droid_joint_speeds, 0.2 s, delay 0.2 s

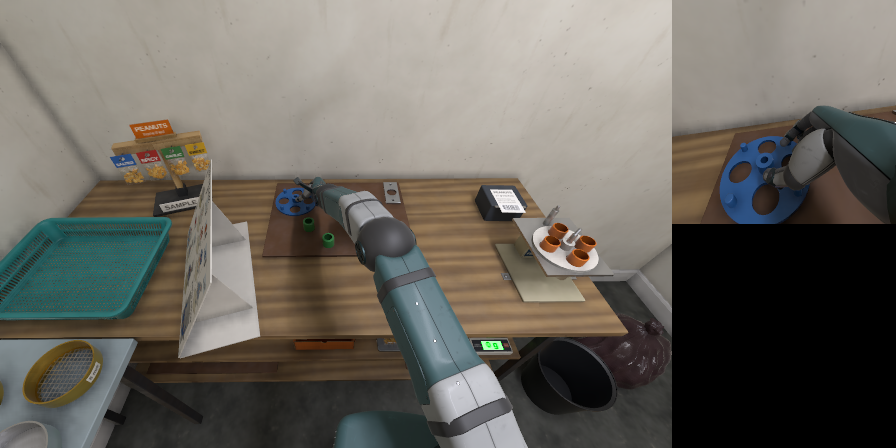R joints -29 69 52 2 60, 779 444 57, 18 70 -69, 97 -25 0, 26, tips 16 18 124, 15 75 126, 7 43 74. Torso joints 536. Base. Camera 19 187 729, 68 12 -72, 18 -98 0

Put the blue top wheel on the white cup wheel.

[-0.04, 0.26, -0.39, 0.13, 0.01, 0.79, 0.001, 0.016, -0.002, 0.000, -0.019, -0.002, 0.000, 0.000, 0.000, 0.000, 0.000, 0.000, 0.00]
